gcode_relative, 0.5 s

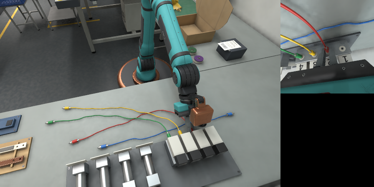R 777 218 50, 62 20 -76, -31 95 0, 13. Camera 1035 35 625, -60 -6 -80, -7 100 -3

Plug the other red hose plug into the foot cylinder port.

G91 G1 X-1.7 Y-0.1 Z4.3 A0.0 B-0.1 C0.2 S29.5
